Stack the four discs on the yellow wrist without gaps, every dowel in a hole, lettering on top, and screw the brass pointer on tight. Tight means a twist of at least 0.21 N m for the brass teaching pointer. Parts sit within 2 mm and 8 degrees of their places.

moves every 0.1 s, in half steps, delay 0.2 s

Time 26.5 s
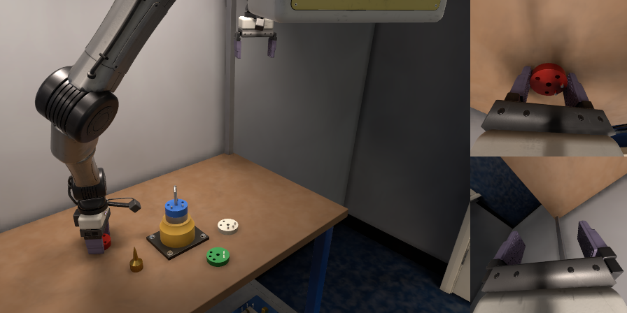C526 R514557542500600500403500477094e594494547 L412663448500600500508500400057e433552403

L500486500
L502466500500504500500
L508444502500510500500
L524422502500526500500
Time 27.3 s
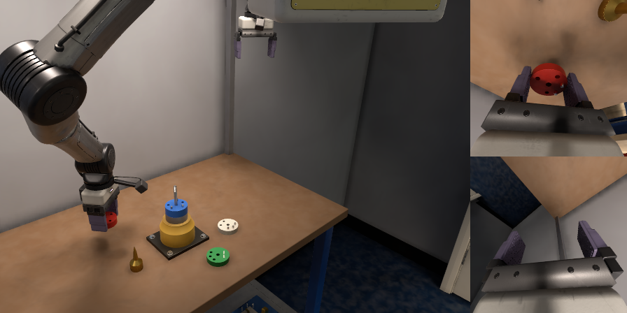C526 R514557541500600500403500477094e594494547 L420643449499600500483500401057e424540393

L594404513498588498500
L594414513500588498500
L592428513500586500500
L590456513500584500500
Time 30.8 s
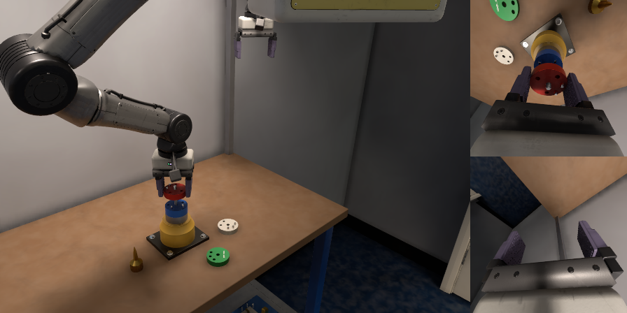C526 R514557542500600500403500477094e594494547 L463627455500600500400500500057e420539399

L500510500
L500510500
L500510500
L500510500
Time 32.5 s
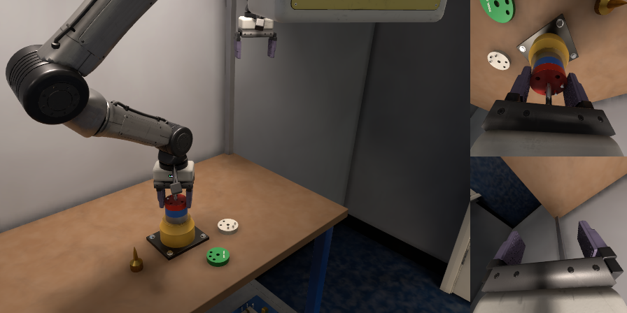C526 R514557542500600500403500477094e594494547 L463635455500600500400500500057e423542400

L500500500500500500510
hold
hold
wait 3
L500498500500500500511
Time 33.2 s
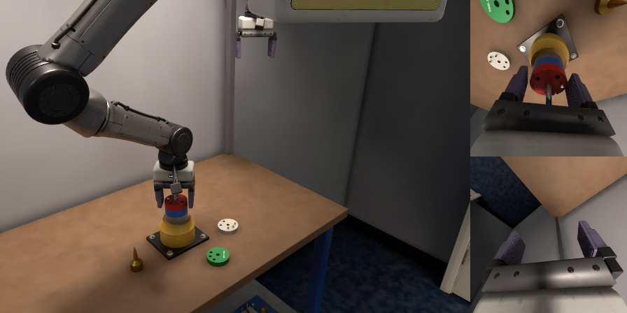C526 R514557542500600500403500477094e594494547 L463635455500600500400500500067e423542400

L500496500
L500482500
L506456502500502500500
L518432508500506500500
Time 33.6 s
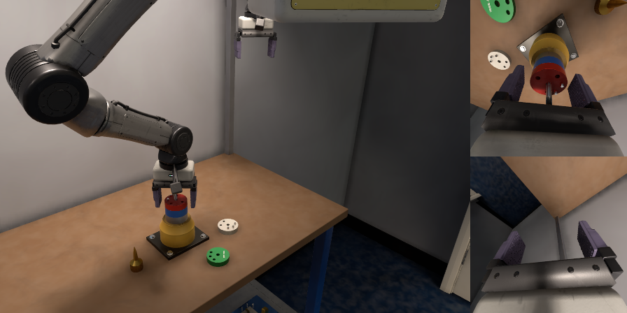C526 R514557542500600500403500477094e594494547 L463634455500600500400500500078e423542400

L542424516500510500500
L566436527500514500500
L588472533498518500500
L596516537498520500500
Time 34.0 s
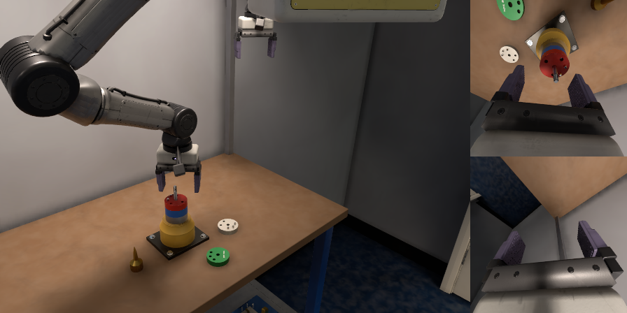C526 R514557542500600500403500477094e594494547 L467621457500600500400500504078e420539400

L596558539500520500500
L586586535500520500500
L564598525500514500500
L538598514502508500500
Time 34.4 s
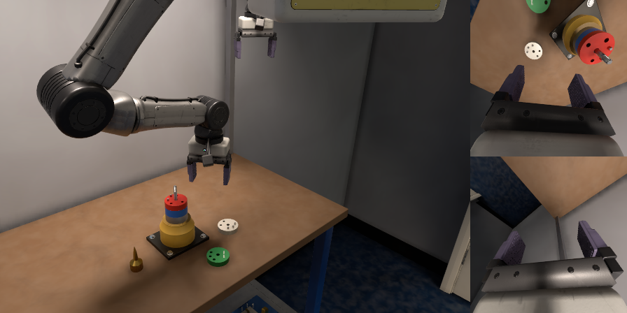C526 R514557542500600500403500477094e594494547 L486624464500600500402500518078e433553407

L518586504
L504566502500502498500
L500540502
L498518500500500500500
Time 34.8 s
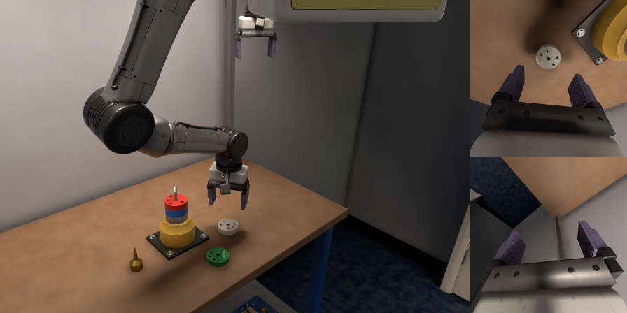C526 R514557542500600500403500477094e594494547 L496644468499600500403499525078e447562414

L500508498
hold
hold
hold
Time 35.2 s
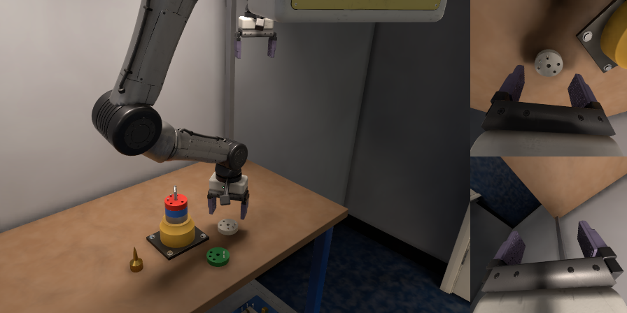C526 R514557542500600500403500477094e594494547 L496650468500600500403500526078e449564415

L500500498
L500516498
L500538500
L500552500e520510518
L500552500500500500468e520510520
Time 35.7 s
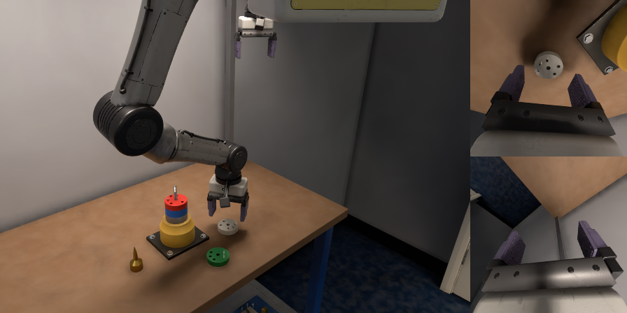C526 R514557542500600500403500477094e594494547 L496653468500600500403500526078e450564415

L500536502
L500518500
L500508500
hold
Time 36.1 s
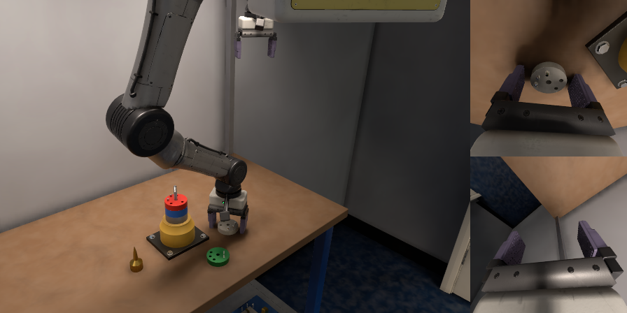C526 R514557542500600500403500477094e594494547 L496662468500600500403500526078e454566419

hold
hold
hold
hold
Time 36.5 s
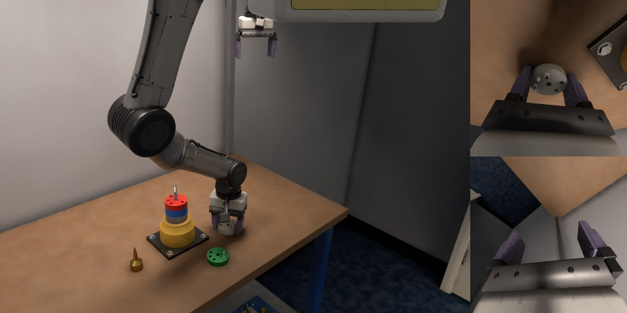C526 R514557542500600500403500477094e594494547 L496663468500600500403500526057e455566419

L500492500
L500482500
L500460498
L500434498
L498414500
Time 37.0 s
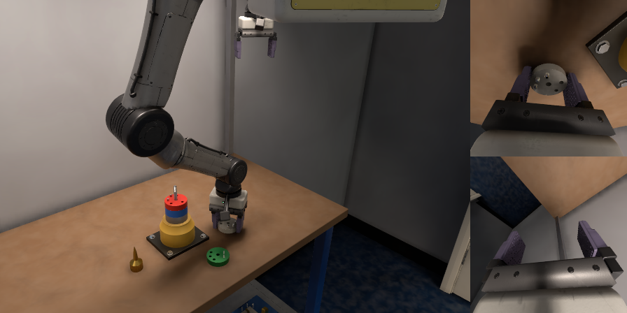C526 R514557542500600500403500477094e594494547 L496661468500600500403500526057e454566418

L498400502
L498396500
L494396496500498500500
L476400490500496500500e448468484
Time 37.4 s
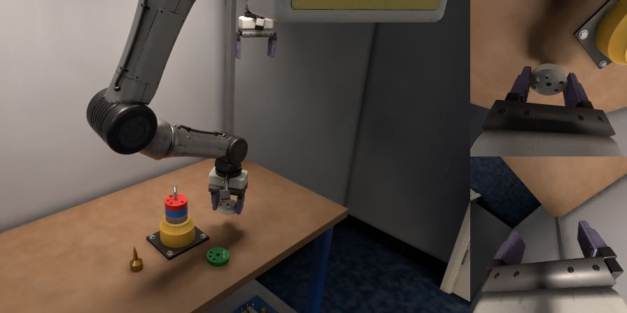C526 R514557542500600500403500477094e594494547 L496643468500600500403500526057e446562414

L454408482500494500500
L428430473500490500500
L412456465500486500500
L402480463500484500500
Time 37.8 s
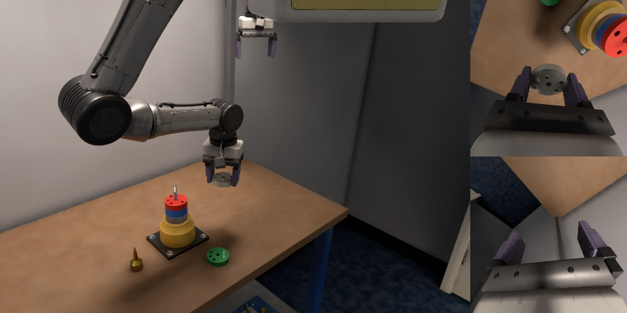C526 R514557542500600500403500477094e594494547 L491621466500600501403500523057e435555409

L404494465500484500500
L422502471500488500500
L442506478500490500500
L468510488
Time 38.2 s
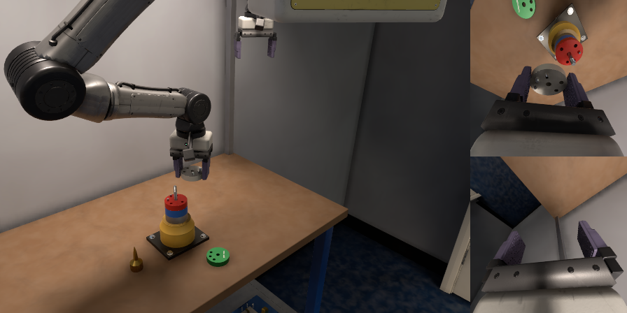C526 R514557541500600500403500477094e594494547 L471616458500600500401500512057e420540401

L486514496
L496512498
L500506500
L500502500
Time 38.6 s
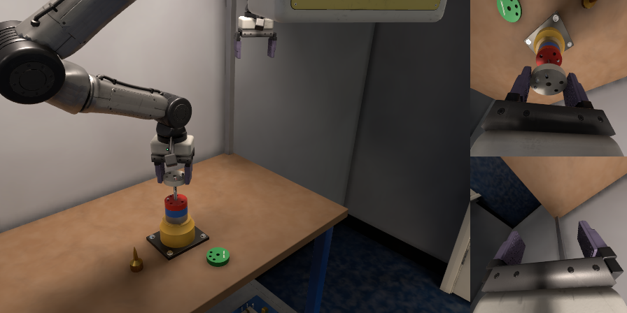C526 R514557542500600500403500477094e594494547 L463618455500600500400500508057e416534399

L500502500
hold
hold
hold
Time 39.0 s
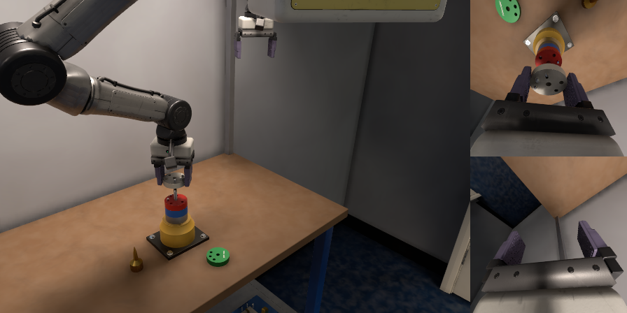C526 R514557542500600500403500477094e594494547 L463619455500600500400500508057e416534399

L500502500
L500504500
L500508500
L500510500
L500510500
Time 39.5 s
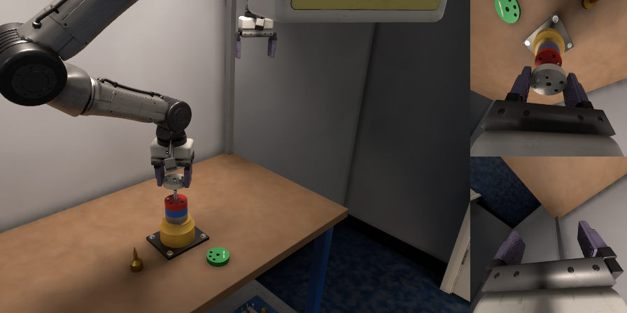C526 R514557542500600500403500477094e594494547 L463619455500600500400500508057e416534399

L500510500
L500510500
L500510500
L500510500
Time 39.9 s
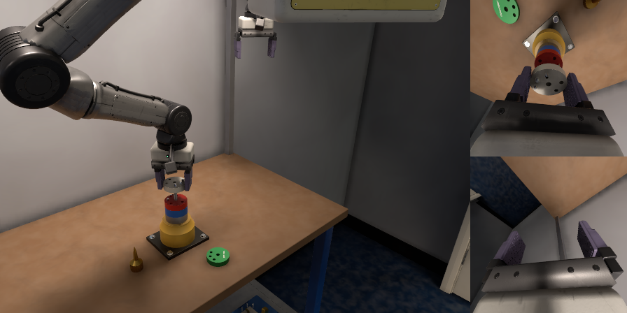C526 R514557542500600500403500477094e594494547 L463622455500600500400500508057e417536399

L500510500
L500510500
L500510500
L500510500
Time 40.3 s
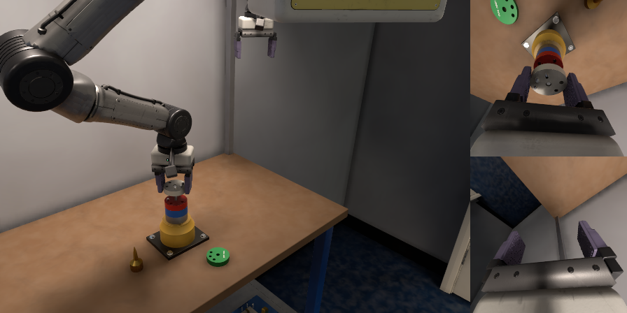C526 R514557542500600500403500477094e594494547 L463624455500600500400500508057e418537399

L500510500
L500512498
L500512498
L500510500
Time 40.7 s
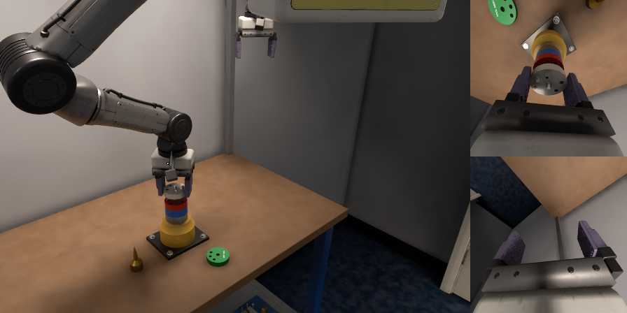C526 R514557542500600500403500477094e594494547 L463626455500600501400500508057e419538399

L500510500
L500510500
L500510500
L500510500
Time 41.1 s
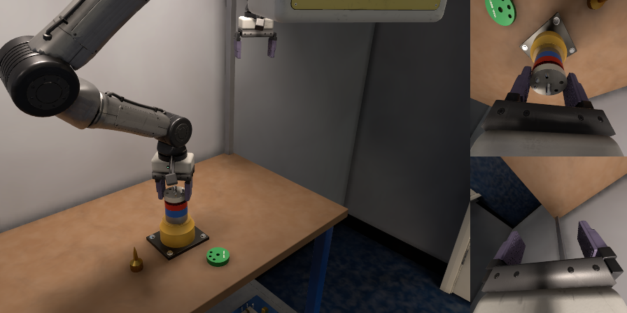C526 R514557542500600500403500477094e594494547 L463629455500600500400500508057e420539400

L500510500
L500508500
hold
hold
